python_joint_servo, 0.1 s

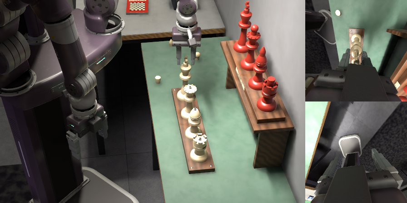R joints -8 12 29 126 0 13 8, 315 -151 202, 0 0 -100, 0 -100 0, 94. L joints 36 10 39 117 0 14 91, 281 348 188, 0 0 -100, 80 60 0, 37. Torso joints 808. Base. Camera 1049 -726 1163, -49 57 -66, 77 64 -2
right.servo_j([-0.143, 0.216, 0.505, 2.203, 0.001, 0.218, 0.142])
right.gripper.move(0.094)
left.servo_j([0.624, 0.174, 0.682, 2.035, 0.005, 0.248, 1.589])
left.gripper.move(0.037)
torso.move(0.808)
base.move(0.000, 0.000, 0.000)

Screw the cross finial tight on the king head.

left.servo_j([0.624, 0.172, 0.682, 2.039, 0.011, 0.242, 1.819])
